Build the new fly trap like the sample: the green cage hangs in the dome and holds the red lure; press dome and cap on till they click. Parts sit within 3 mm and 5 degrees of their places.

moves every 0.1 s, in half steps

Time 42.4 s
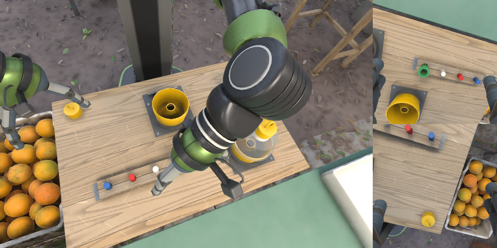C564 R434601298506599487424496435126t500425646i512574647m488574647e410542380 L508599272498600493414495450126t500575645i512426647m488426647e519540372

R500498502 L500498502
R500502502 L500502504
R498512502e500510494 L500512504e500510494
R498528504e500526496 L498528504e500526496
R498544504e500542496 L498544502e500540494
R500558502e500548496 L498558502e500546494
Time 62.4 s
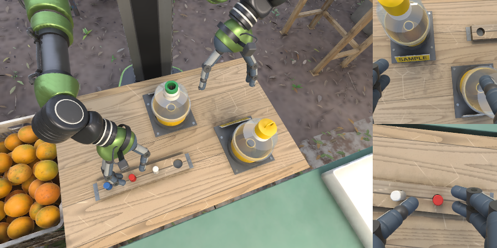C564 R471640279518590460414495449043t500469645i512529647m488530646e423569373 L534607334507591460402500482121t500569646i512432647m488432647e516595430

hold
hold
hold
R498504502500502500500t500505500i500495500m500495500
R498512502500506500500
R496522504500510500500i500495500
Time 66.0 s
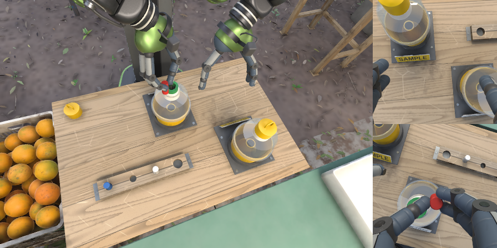C564 R493602327520591464424491435008t500486645i512510646m488513647e427586403 L534607334507591460402500482121t500569646i512432647m488432647e516595430

R522506551
R509514528
hold
hold
hold
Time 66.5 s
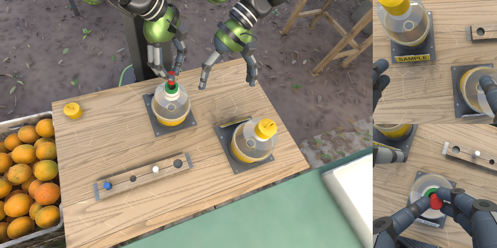C564 R497603336520591465426490433008t500486645i512510646m488513647e427587407 L534607334507591460402500482121t500569646i512432647m488432647e516595430

hold
R500502502504500502500
R500508500508500502500
R502514500510500504500
R500518498510500504500t500506498m500492497
R500524500
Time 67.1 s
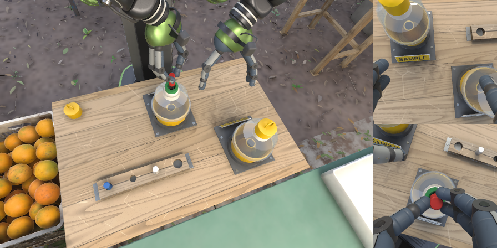C564 R497605336518593469426492433008t500486645i512510646m488513647e428587405 L534607334507591460402500482121t500569646i512432647m488432647e516595430

R498526500
R498526502
R498524502
R498516502
R498510502
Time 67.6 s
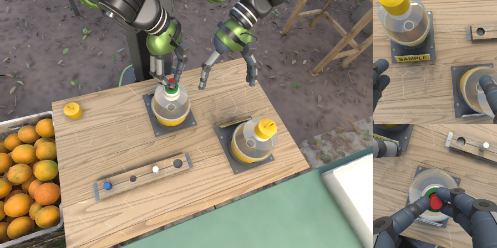C564 R497610335518594471426493433008t500486645i512510646m488512647e427587406 L534607334507591460402500482121t500569646i512432647m488432647e516595430

R498502502
hold
hold
Rt500505498i500496498m500494497
R498496502t500502499i500499499m500498499
Rt500499500i500501500m500501500
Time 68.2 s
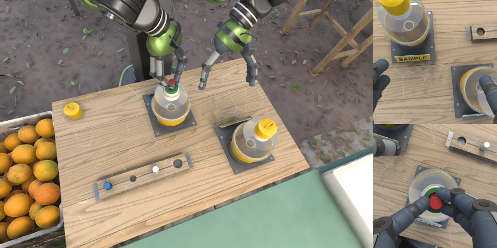C564 R497611335518594471426493433009t500486645i512510646m488513646e427587406 L534607334507591460402500482121t500569646i512432647m488432647e516595430

Rt500498500i500502500m500502500
Rt500497500i500503500m500503500
Rt500496500i500505500m500504500
Rt500488500i500515500m500512500
R498496502t500480500i500522500m500519500
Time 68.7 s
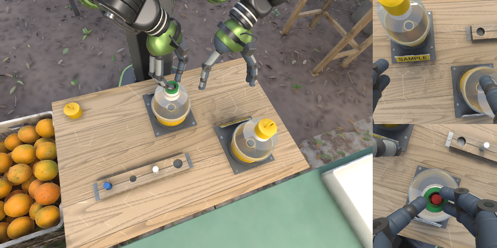C564 R497611335518594471426493433017t500481645i512514646m488517647e427587406 L534607334507591460402500482121t500569646i512432647m488432647e516595430

R494484502t500475500i500527500m500525500
R486470502t500482500
R456466501500504498500
R420474501500506498500t500497500m500505500
R386490502500510496500
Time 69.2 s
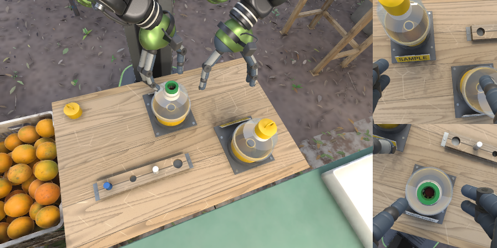C564 R492606335518594470425493434071t500455645i512543646m488543647e425588406 L534607334507591460402500482121t500569646i512432647m488432647e516595430

R366506500498512496500
R358520501498514496500
R358530501498516496500
R358538501500516496500
R360544500500518496500
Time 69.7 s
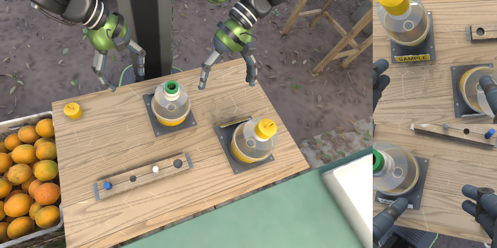C564 R466609335518593468420495441071t500455645i512543646m488544647e412592417 L534607334507591460402500482121t500569646i512432647m488432647e516595430

R362550500500518496500
R364554500498518496500
R368560500498518496500
R370566500498516496500
R376576500498516498500
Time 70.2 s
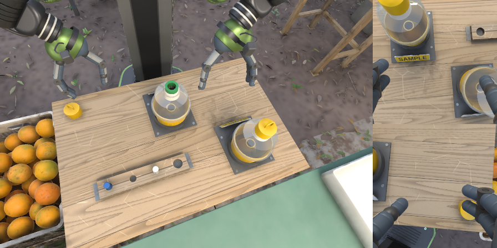C564 R436621334518592465412498452071t500455645i512543646m488544647e406594428 L534607334507591460402500482121t500569646i512432647m488432647e516595430

R384584502498514498500
R400590501500514498500
R418592501500512498500
R446580502
R468564503
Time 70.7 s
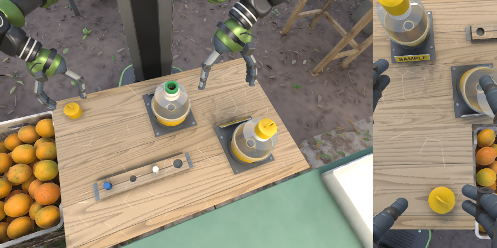C564 R416639334517591463408500460071t500455645i512543646m488544647e405595432 L534607334507591460402500482121t500569646i512432647m488432647e516595430

R486538502
hold
R500506502
hold
hold
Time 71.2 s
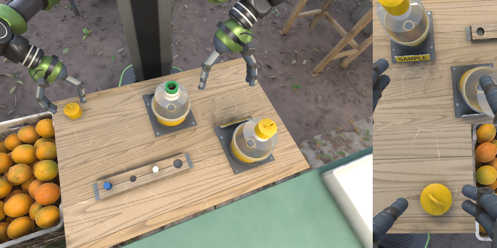C564 R414644334516591463408500460071t500455645i512543646m488544647e405595433 L534607334507591460402500482121t500569646i512432647m488432647e516595430

hold
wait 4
R502512500t500505500i500495500m500495500
R502526500
R502538500t500505500i500495500m500495500
R500540502t500505500i500495500m500495500
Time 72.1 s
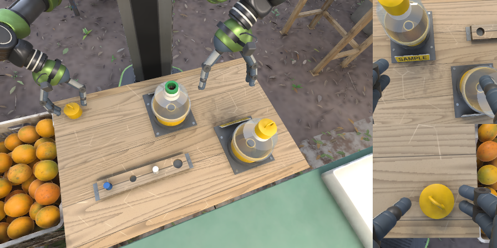C564 R415648334516592463408500460063t500460645i512539646m488539647e405595433 L534607334507591460402500482121t500569646i512432647m488432647e516595430

R500528502t500505500i500495500m500495500
Rt500505500i500495500m500495500
Rt500505500i500495500m500495500
Rt500505500i500495500m500495500
Rt500505500i500495500m500495500
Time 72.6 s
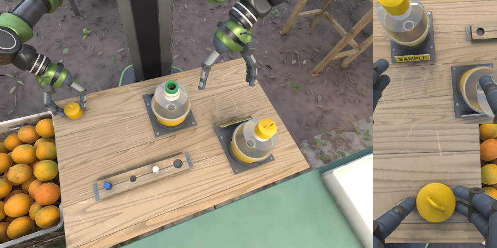C564 R415651334516591463408500460047t500468645i512532646m488532647e405595432 L534607334507591460402500482121t500569646i512432647m488432647e516595430

Rt500505500i500495500m500495500
Rt500499500i500495500m500499500
Rt500516496i500488498m500487497
Rt500532487i500476493m500474492
R500498502t500544477i500467487m500465486
R504486502t500541478i500467486
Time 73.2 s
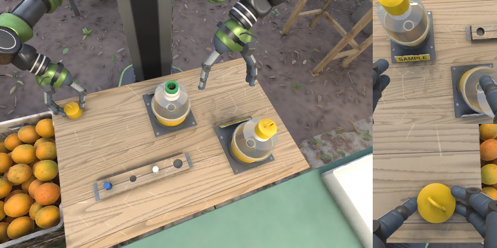C564 R415651334516591463408500460039t500473644i512529647m488530647e405595433 L534607334507591460402500482121t500569646i512432647m488432647e516595430

R512470502500498500500t500539480i500465485m500463485
R536450501500496500500i500464485
R562434502500494500500
R588424503500490502500
R604418505500488502500
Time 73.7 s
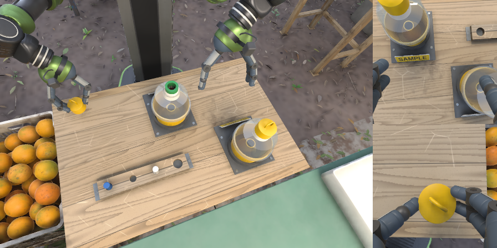C564 R423642334516592463409499458038t500474643i512528646m488530647e405595433 L534607334507591460402500482121t500569646i512432647m488432647e516595430

R614416504500486502500
R618418504500484502500
R620420504500484502500
R622420504500484502500
R624422504500484500500
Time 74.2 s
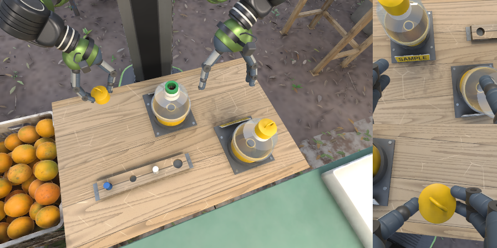C564 R447625334518592465414497448038t500474643i512528646m488530647e407594427 L534607334507591460402500482121t500569646i512432647m488432647e516595430

R624424504500482500500
R624428504500482502500
R626430506502484502500
R628434506502484502500
R630438506502486500500t500537482m500462484
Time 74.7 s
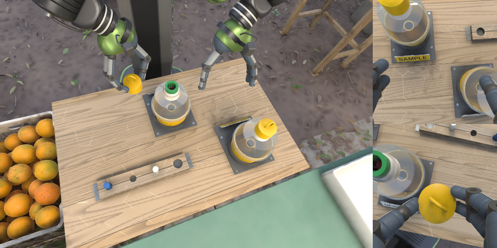C564 R473611335520593468421496439038t500474643i512528646m488530647e415591414 L534607334507591460402500482121t500569646i512432647m488432647e516595430

R624450504500486500500
R614464504500490500500
R588488505
R560506504500496500500
R530512505
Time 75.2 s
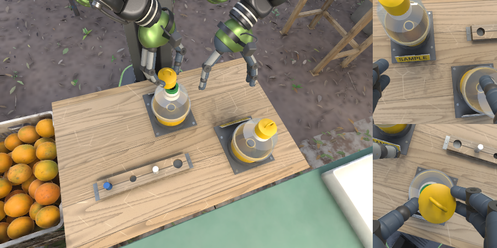C564 R495605335521593470425496434038t500474643i512528646m488530647e426587406 L534607334507591460402500482121t500569646i512432647m488432647e516595430

R510508502
hold
R498500502
hold
hold
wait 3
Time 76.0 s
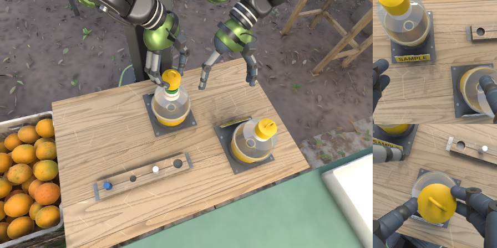C564 R497606335521593470426496433040t500472644i512529647m488530647e426587406 L534607334507591460402500482121t500569646i512432647m488432647e516595430

R496498502
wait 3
R498502502496500498500
R498506504492500494500
R498510504488500492500
R498514504484500491500
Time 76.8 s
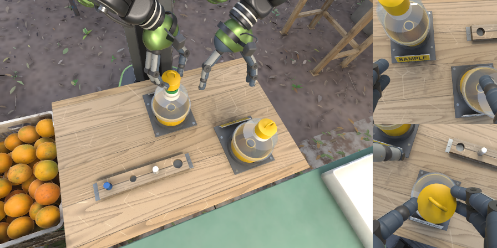C564 R497607335523591467426495433040t500472644i512529647m488530647e425588408 L534607334507591460402500482121t500569646i512432647m488432647e516595430

R498520504488500492500
R498524502492500494500
R498526502
R498526502
R498528502
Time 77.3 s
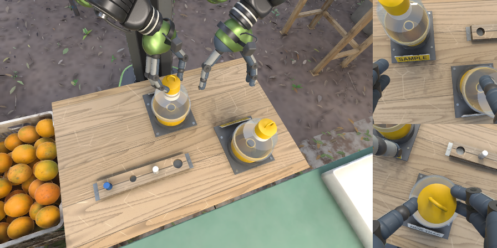C564 R497612335527589462425494434040t500472644i512529647m488530647e422590412 L534607334507591460402500482121t500569646i512432647m488432647e516595430

R498528502
R498528502
R498526502
R498530502
R498538502t500538482i500464484
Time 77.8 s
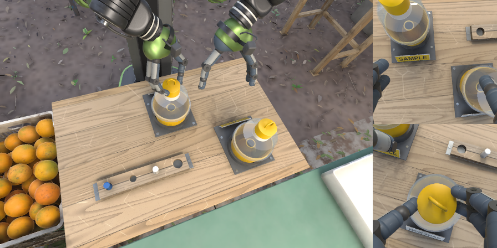C564 R497615335527588461425494434040t500473643i512529646m488530647e421590413 L534607334507591460402500482121t500569646i512432647m488432647e516594430

R498538502t500540479i500465486m500463486
hold
hold
hold
hold
R496520502
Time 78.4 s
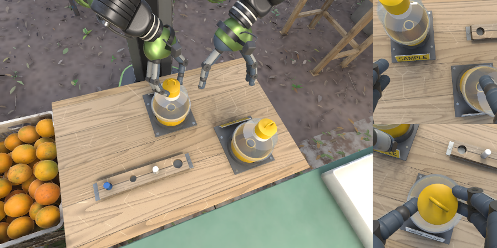C564 R497616335527587460425493434040t500473643i512530646m488531646e421590413 L534607334507591460402500482121t500569646i512432647m488432647e516595430

R496508502
R496496500
R496488500
R496486502
hold
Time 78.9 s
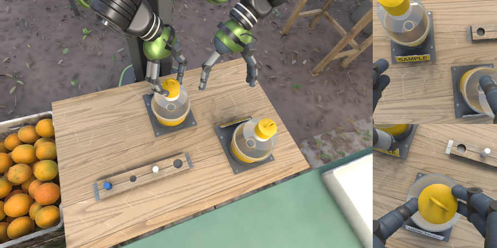C564 R497615335526589462425493434040t500474643i512530646m488531647e422590413 L534607333507591460402500482121t500569646i512432647m488432647e516595430

R498490504
hold
hold
hold
hold
R498506502t500525490i500477493m500476493
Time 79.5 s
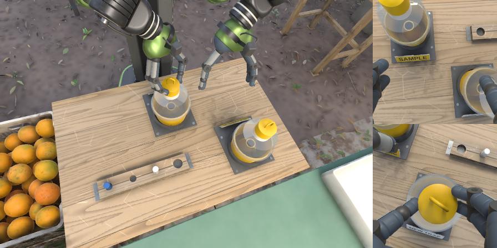C564 R497614335526589462425494434040t500474643i512530646m488531647e422590412 L534607334507591460402500482121t500569646i512432647m488432647e516595430

R498514502t500504499i500496499m500496499
Rt500499500i500501500m500501500
Rt500498500i500502500m500502500
R498506502t500498500i500503500m500503500
Rt500495501i500506500m500506500
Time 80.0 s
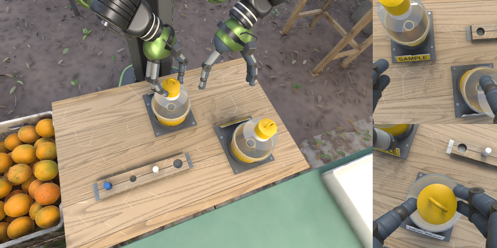C564 R497616335527588462425494434046t500470643i512532646m488534647e422590413 L534607334507591460402500482121t500569646i512432647m488432647e516595430

R498500500t500487502i500510500m500509500
R498494502m500507500
R498480504t500492501i500505500
R498462504
R496440504
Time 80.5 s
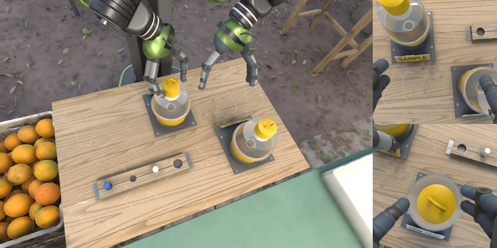C564 R497614335527589462425494434067t500457645i512541647m488542647e422590412 L534607334507591460402500482121t500569646i512432647m488432647e516595430

R488426506
R457434519502504500500
R421450537506510500500
R388472552510516500500
R372486560510518500500
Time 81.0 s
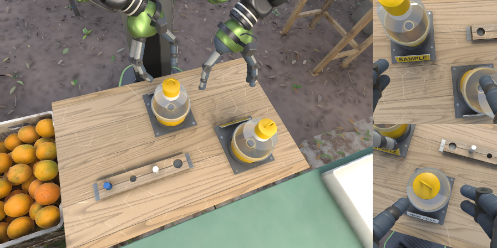C564 R489603339526589463423495436067t500457645i512541647m488542647e419591415 L534607334507591460402500482121t500569646i512432647m488432647e516595430

R374496560510516500500
R384500556510514500500
R407504545508510500500
R431504534
R459504519
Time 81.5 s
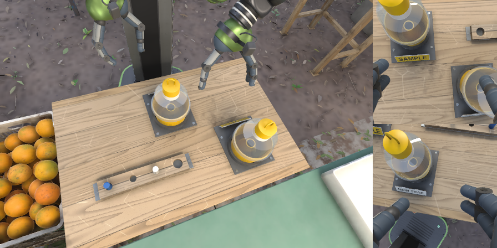C564 R465602350523591466417500444067t500457645i512541647m488542647e409594428 L534607334507591460402500482121t500569646i512432647m488432647e516595430

hold
R492500504
hold
hold
hold
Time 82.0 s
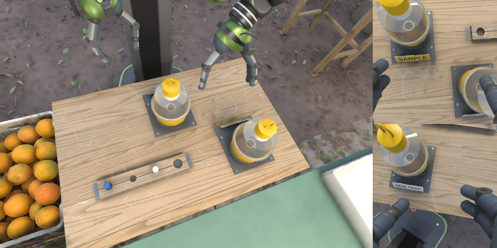C564 R462602351523591466417500444067t500457645i512541647m488542647e408594430 L534607334507591460402500482121t500569646i512432647m488432647e516595430

hold
hold
hold
hold
hold
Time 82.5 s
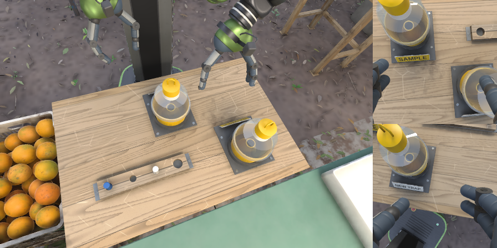C564 R462602351522591466417500444067t500457645i512541647m488542647e408594430 L534607334507591460402500482121t500569646i512432647m488432647e516595430

done
